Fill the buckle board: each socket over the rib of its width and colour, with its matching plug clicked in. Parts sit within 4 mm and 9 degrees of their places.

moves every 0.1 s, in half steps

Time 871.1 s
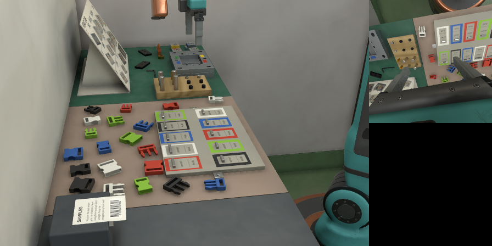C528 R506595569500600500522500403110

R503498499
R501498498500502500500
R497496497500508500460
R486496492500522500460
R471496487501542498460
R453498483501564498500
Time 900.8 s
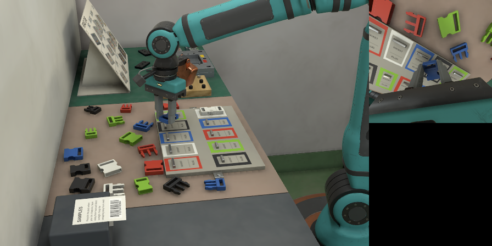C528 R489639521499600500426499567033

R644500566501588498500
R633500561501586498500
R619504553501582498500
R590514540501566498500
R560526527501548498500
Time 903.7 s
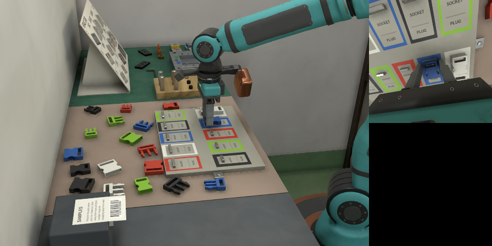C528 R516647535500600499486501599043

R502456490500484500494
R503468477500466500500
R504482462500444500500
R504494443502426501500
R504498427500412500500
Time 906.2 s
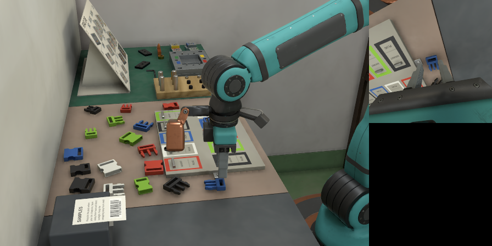C528 R521643460500600500503500400037

R502516496
hold
hold
R502498501
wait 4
R501500503
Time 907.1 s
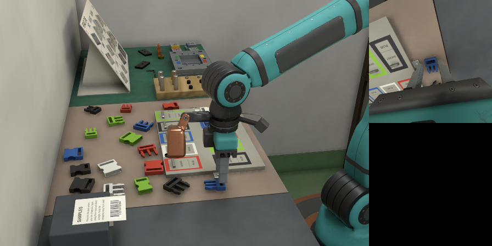C528 R521645459500600500505500400037

hold
hold
hold
R502502501
R502508501
R500522500
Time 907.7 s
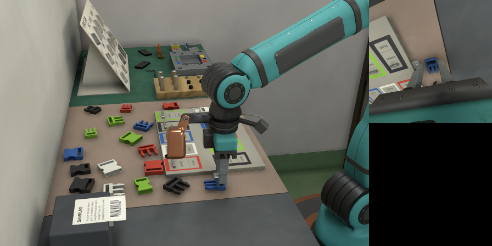C528 R521646459500600500505500400037

R500532500
R500532500
R502524501
hold
R502504501500502500481
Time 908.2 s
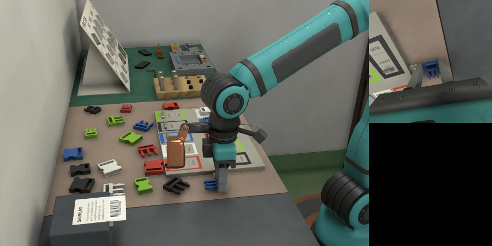C528 R520652459500600500505500400037

hold
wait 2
R502496501
R502488501
R502472501
R504446506
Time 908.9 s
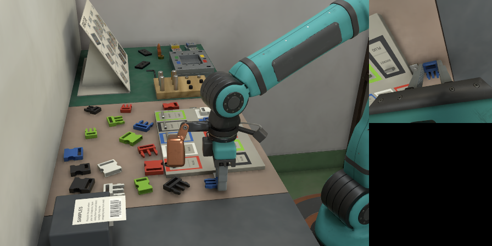C528 R520650459500600500504500400033

R505428518499498502500
R512436542
R517456569500496500500
R527480602
R532492626500496500500
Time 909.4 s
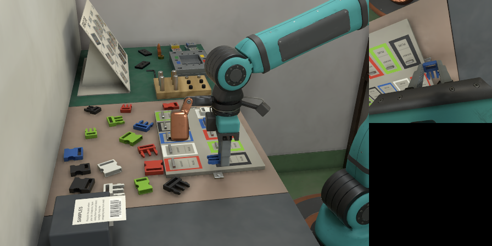C528 R523639470500600499506499400033

R538498642500496500500
R538500646502494501500
R538500646
R537500643504496500500
R537500643503496499500
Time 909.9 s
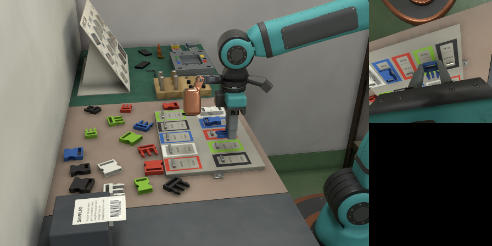C528 R530639501500600498509498400033

R538500642503496499500
R537500639503496499500
R536500632503494499500
R530508614
R523518587
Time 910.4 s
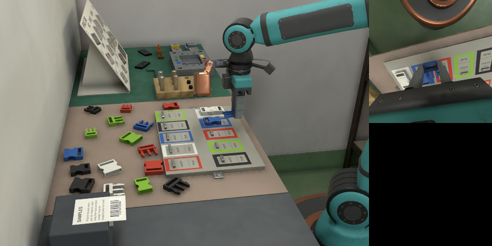C528 R538639531500600498513498401033

R514528557503498499500
R509530530
R503524512502498501500
R503514503
hold
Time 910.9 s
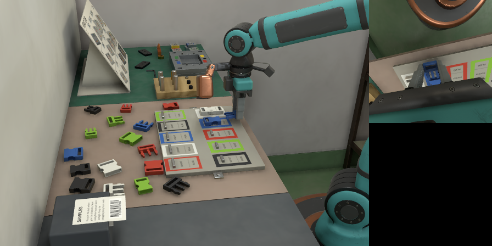C528 R539645538500600499514500401033

hold
hold
R500502500
R498506499
R496510498
R495512498
